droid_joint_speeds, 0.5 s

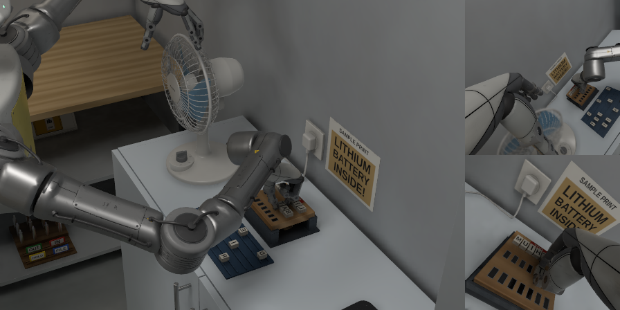R joints 63 30 -52 79 -136 68 -141, 711 -5 872, 0 0 -100, 95 30 0, 5, tips 16 36 134, 17 66 135, 7 49 68, -12 47 60. L joints 103 69 -52 119 -89 101 -107, 465 144 1248, 0 0 -100, -100 0 0, 104, tips 9 10 133, 25 -112 135, 6 -113 135, -11 -113 131. Torso joints 698. Base. Camera 355 -1420 1990, 13 82 -56, 99 -16 1

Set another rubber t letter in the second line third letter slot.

[0.00, 0.00, 0.00, 0.00, 0.00, 0.00, 0.00, 0.90, -0.005, -0.044, 0.012, -0.006, 0.042, 0.012, 0.000, 0.000, 0.000, 0.000, 0.000, 0.000, 0.00, 0.00, 0.00, 0.00, 0.00, 0.00, 0.00, 0.00, 0.000, 0.000, 0.000, 0.000, 0.000, 0.000, 0.000, 0.000, 0.000, 0.000, 0.000, 0.000, 0.000, 0.000, 0.000, 0.000]
